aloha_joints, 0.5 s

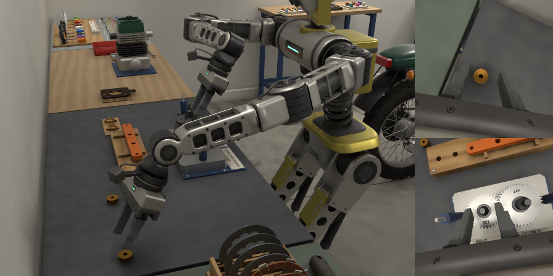R joints 95 12 -87 111 -114 95 96, 420 30 160, 50 2 -87, 3 -100 -1, 36. L joints 89 37 -107 35 -81 49 10, 683 443 63, 49 10 -87, 20 -98 0, 48. Torso joints 372. Base. Camera 710 1248 648, -23 -88 -42, -97 26 -1
[1.546, 0.647, -1.866, 0.609, -1.417, 0.860, 0.180, 0.43, 1.652, 0.201, -1.527, 1.937, -1.994, 1.657, 1.678, 0.32, 0.372, 0.000, 0.000, 0.000]

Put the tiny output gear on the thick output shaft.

[1.546, 0.647, -1.865, 0.607, -1.417, 0.861, 0.179, 0.43, 1.666, 0.545, -1.436, 2.260, -1.918, 1.633, 1.513, 0.32, 0.372, 0.000, 0.000, 0.000]
